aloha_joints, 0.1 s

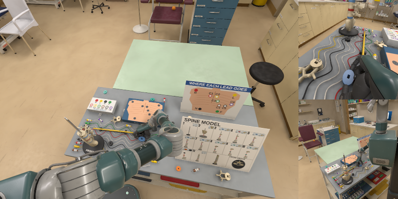R joints 21 60 -59 58 130 -68 -85, 325 -358 -3, -42 25 -87, 50 87 0, 25, tips 18 19 106, 16 75 107, 6 43 67, -10 40 60, -21 39 55. Torso joints 846. Base. Camera -44 -329 969, 56 -15 -82, -33 -94 -5
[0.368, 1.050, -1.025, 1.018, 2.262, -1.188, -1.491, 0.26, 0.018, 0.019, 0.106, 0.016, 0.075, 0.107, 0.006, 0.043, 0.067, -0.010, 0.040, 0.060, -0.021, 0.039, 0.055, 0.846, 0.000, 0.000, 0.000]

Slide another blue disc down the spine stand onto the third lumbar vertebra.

[0.388, 1.101, -1.067, 1.089, 2.298, -1.166, -1.470, 0.11, 0.017, 0.026, 0.105, 0.017, 0.068, 0.105, 0.006, 0.043, 0.065, -0.010, 0.041, 0.057, -0.020, 0.041, 0.053, 0.845, 0.000, 0.000, 0.000]
